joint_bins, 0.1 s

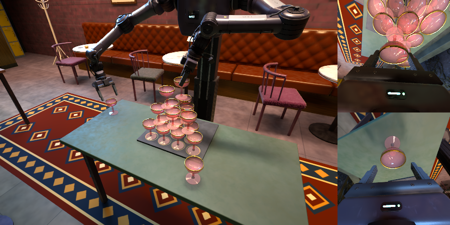R joints 34 62 -62 44 -61 24 -11, 389 -519 872, 10 40 -91, -97 25 0, 97. L joints 68 40 -86 123 -65 -24 96, 369 8 1070, 16 -38 -91, 92 39 0, 79. Torso joints 918. Base. Camera 1124 351 1399, -74 -41 -53, -48 88 -2

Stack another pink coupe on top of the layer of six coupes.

128 127 128 127 128 128 128 226 128 128 128 128 128 128 128 161 128 128 128 128
